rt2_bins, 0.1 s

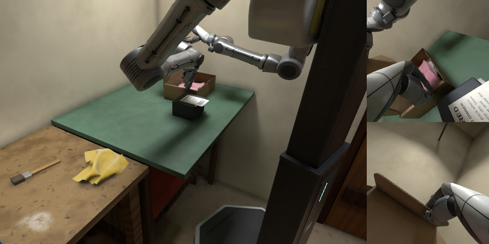R 718 -163 1077, 81 34 -48, 44 19 88, 0, tips 18 46 134, 21 59 135, 7 60 136, -12 59 131. L 535 -45 893, 14 5 -99, -37 93 -1, 0, tips 17 -41 134, 19 -59 135, 7 -48 71, -11 -46 63. Base. Camera -305 725 1350, 65 -58 -50, -65 -76 3

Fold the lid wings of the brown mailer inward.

0 128 128 126 130 125 128 255 128 128 128 128 128 128 128 128 128 128 128 128 128 128 128 128 128 128 255 128 128 128 128 128 128 128 128 128 128 128 128 128 128 128
